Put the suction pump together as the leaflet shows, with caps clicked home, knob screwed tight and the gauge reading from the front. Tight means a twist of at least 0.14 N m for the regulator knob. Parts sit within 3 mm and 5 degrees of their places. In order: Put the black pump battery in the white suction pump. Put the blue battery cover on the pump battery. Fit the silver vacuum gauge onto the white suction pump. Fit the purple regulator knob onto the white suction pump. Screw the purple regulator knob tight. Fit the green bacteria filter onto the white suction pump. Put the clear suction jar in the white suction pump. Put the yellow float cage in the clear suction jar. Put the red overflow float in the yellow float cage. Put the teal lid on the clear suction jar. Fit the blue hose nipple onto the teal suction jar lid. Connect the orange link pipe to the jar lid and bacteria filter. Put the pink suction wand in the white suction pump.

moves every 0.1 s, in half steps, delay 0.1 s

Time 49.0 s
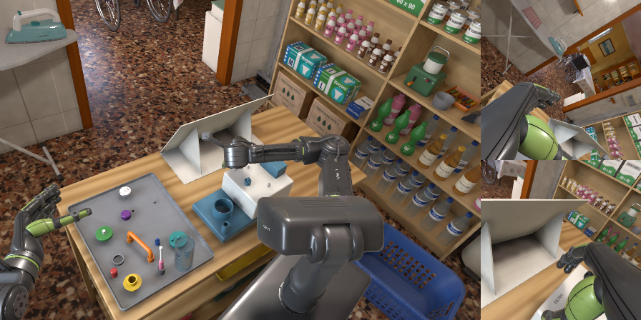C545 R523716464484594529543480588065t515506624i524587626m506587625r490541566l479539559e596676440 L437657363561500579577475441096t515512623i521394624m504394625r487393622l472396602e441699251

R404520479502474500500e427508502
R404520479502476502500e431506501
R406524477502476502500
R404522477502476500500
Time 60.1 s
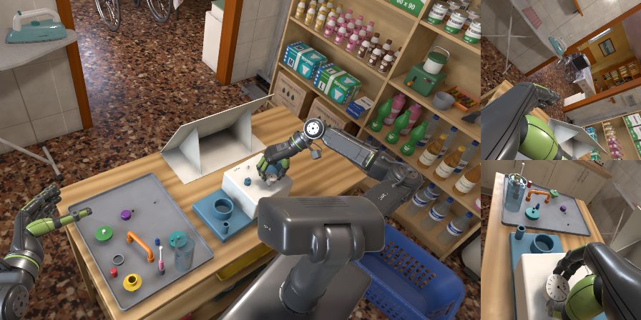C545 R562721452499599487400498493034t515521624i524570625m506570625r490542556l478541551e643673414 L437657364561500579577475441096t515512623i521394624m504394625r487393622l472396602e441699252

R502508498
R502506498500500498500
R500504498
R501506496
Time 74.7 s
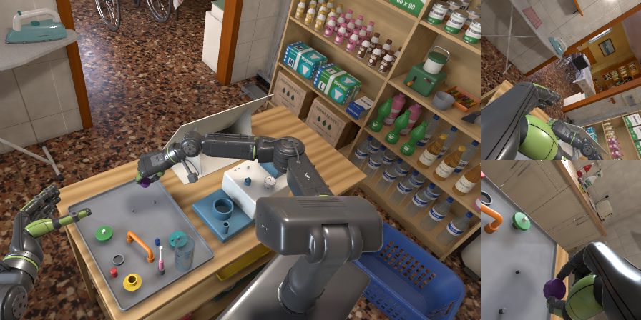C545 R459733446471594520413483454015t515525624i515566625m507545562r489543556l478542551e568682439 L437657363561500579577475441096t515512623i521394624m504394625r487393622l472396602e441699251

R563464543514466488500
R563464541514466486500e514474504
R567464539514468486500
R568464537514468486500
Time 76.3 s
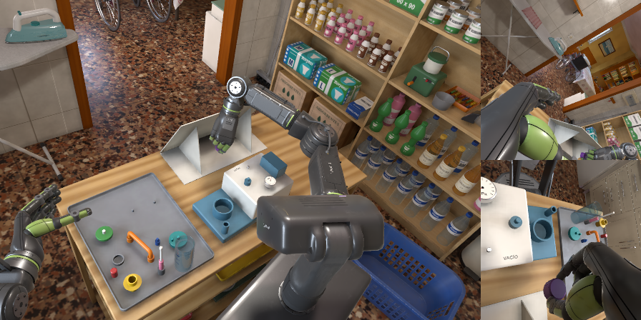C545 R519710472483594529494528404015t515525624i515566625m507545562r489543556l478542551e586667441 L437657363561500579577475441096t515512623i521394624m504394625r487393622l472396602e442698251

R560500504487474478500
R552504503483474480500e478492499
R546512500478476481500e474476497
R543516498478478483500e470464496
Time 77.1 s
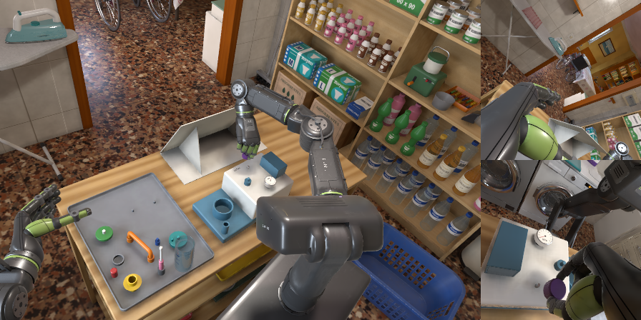C545 R542717472499600503534503406015t515525624i515566625m507545562r489543556l478542551e582661441 L437657363561500579577475441096t515512623i521394624m504394625r487393622l472396602e441699251

R508530497e500518502
Re496506501
hold
R501496496
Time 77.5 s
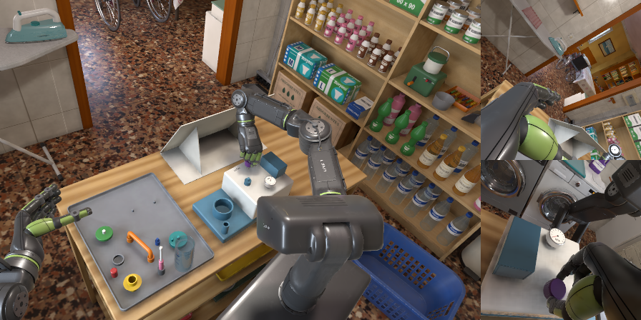C545 R545724472500600501537500407015t515525624i515566625m507545562r489543556l478542551e582664441 L437657364561500579577475441096t515512623i521394624m504394625r487393622l472396602e441699251

hold
R501498494
R499500490502500500500
R499502492
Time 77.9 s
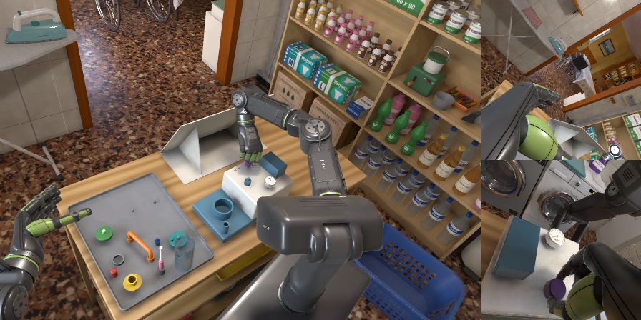C545 R544724472500600501537501407015t515525624i515566625m507545562r489543556l478542551e582663441 L437657363561500579577475441096t515512623i521394624m504394625r487393622l472396602e441699251

R501504496
R501506496
R501508496t502517496
R502512498
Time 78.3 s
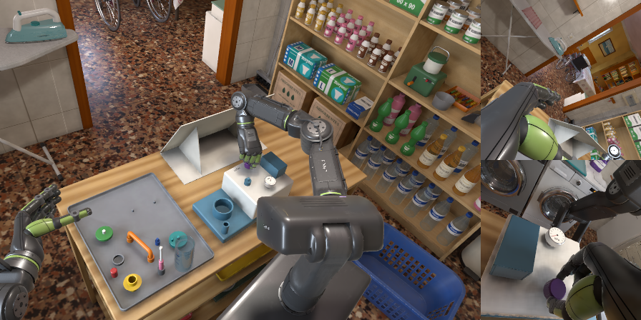C545 R544726471500600502537501407015t515525624i515566625m507545562r489543556l478542551e583664441 L437657363561500579577475441096t515512623i521394624m504394625r487393622l472396602e441699251

R502512498
R502508498
hold
hold
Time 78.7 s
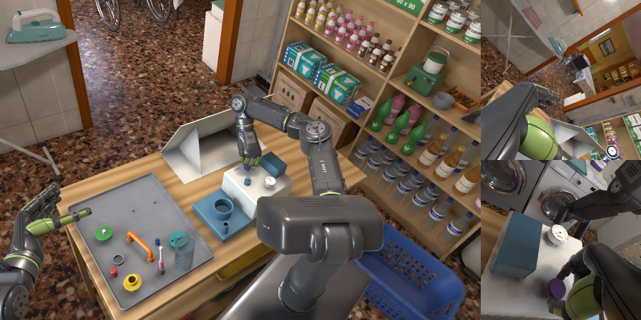C545 R544728471500600502537501407015t516525624i515566625m507545562r489543556l478542551e583665441 L437657363561500579577475441096t515512623i521394624m504394625r487393622l472396602e441699251

Rt502518495
R501500496500506500500
R501500496502544500500
R501500496502584500500
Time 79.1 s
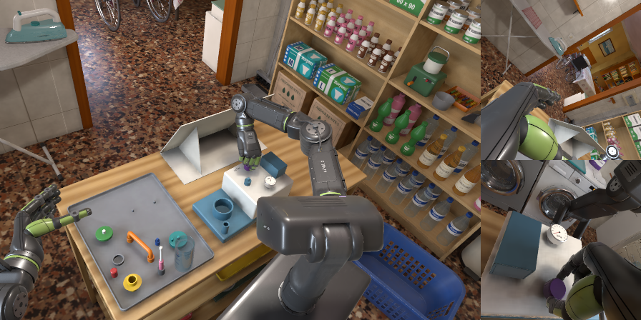C545 R544728471501600502532502405015t516525624i516565625m507545562r489543556l478542551e583665441 L437657363561500579577475441096t515512623i521394624m504394625r487393622l472396602e441699251

R501500496502606502500e567504497
R501500496500610502500
R501498496499612504500
R500500498501612504500e604502474
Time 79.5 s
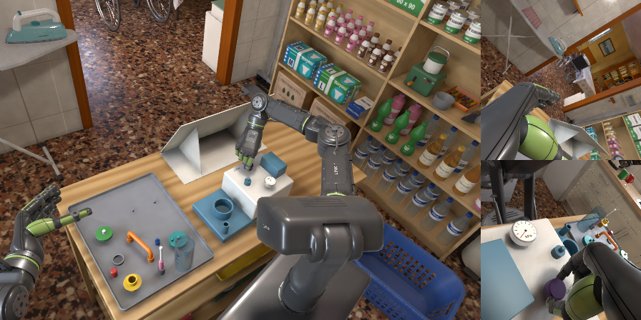C545 R544728471502600502459503409015t516524624i516565625m507545562r489543556l478542551e596666440 L437657363561500579577475441096t515512623i521394624m504394625r487393622l472396602e441699251

R501500496502612502500
R501500496500610502500
R501500496499604504500
R501500496501598504500
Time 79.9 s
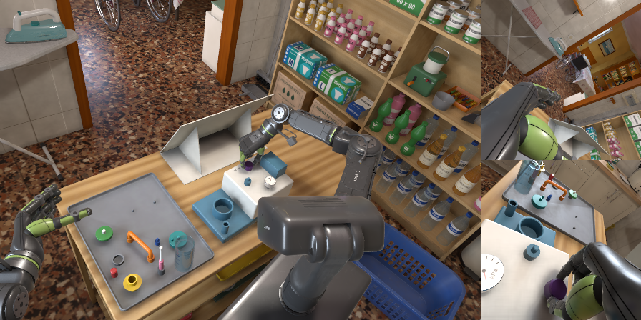C545 R544728471502600501406502467015t514525624i515565625m507545562r489543556l478542551e618667433 L437657363561500579577475441096t515512623i521394624m504394625r487393622l472396602e441699251

R501500496502590502500
R501500496500582502500
R501500496500578502500
R501500496502576502500
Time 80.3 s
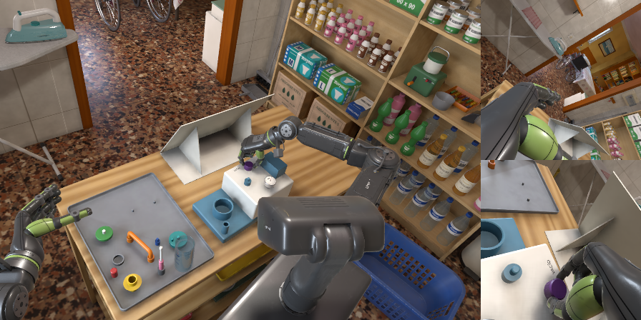C545 R544728471501600501404501530015t514525624i515566625m507545562r489543556l478542551e630671426 L437657363561500579577475441096t515512623i521394624m504394625r487393622l472396602e441699252

R501500496502576502500t505519495i503482494
R501500494500576502500
R501500496500582500500
R501500496502588500500
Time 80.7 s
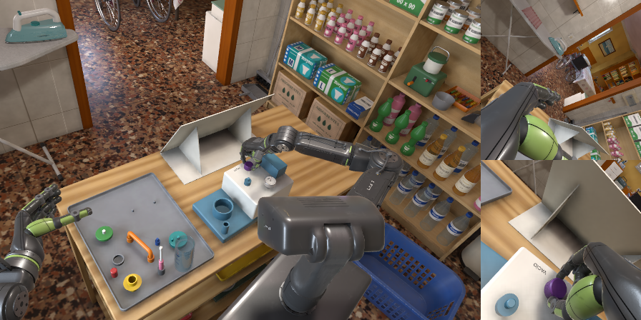C545 R544728471501600501430500571015t514526624i516566626m507545562r489543556l478542551e632671424 L437657364561500579577475441096t515512623i521394624m504394625r487393622l472396602e441699252

R501500496502596500500e449482534
R501500496500602502500e428472541
R501500496500608500500
R501498496502610500500
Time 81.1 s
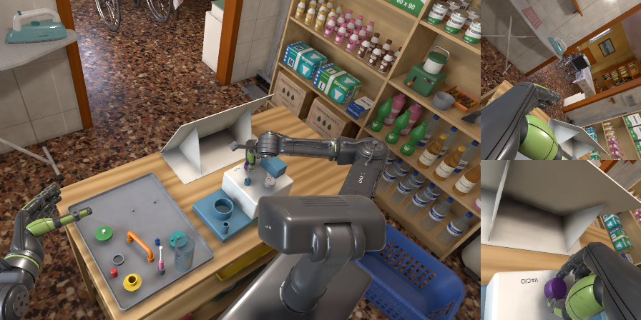C545 R544728471500600500490500600015t515526624i516567626m507545562r489543556l478542551e622668431 L437657364561500579577476441096t515512623i521394624m504394625r487393622l472396602e441698251

R501500496502612500500
R501500496500612500500e401484529
R503498496500610498500
R503498496500610498500
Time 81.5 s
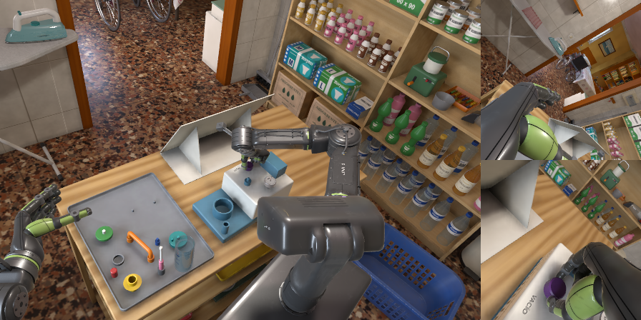C545 R544728471499600501565500576015t516526624i516567626m507545562r489543556l478542551e602664439 L437657363561500579577475441096t515512623i521394624m504394625r487393622l472396602e441699251

R501500496500586500500
R501500496500542500500
hold
hold
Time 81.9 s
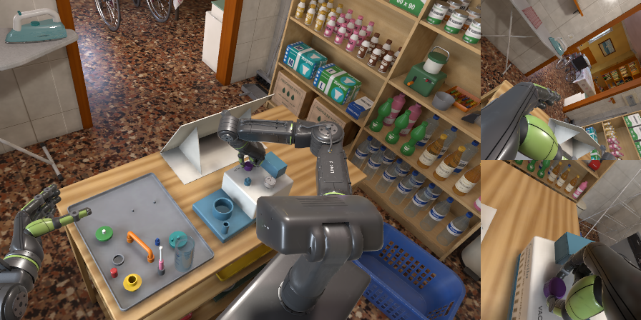C545 R544728471500600502596500526015t516526624i516567626m507545562r489543556l478542551e591665441 L437657363561500579577475441096t515512623i521394624m504394625r487393622l472396602e441699251

hold
Rt501509498i500490497
R500498498t499500500i500499500
Rt500498500i500502500
Rt500496500i501504500
